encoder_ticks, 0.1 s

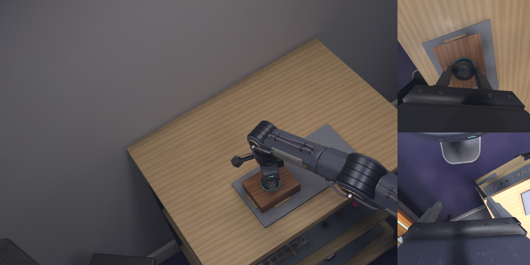R joints -24 27 25 90 -24 82 55, 377 9 252, 0 0 -100, 0 100 0, 110. L joints 50 44 9 49 -21 73 -129, 437 653 69, 0 0 -100, 100 4 0, 54. Torso joints 515. Camera -468 697 1563, 60 8 -80, -10 -98 -18
1772,2352,2329,3075,1771,2978,2676,110,2622,2549,2151,2608,1806,2884,581,54,515

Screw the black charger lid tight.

1772,2352,2329,3075,1771,2978,2676,110,2646,2553,2208,2606,1761,2894,249,48,515
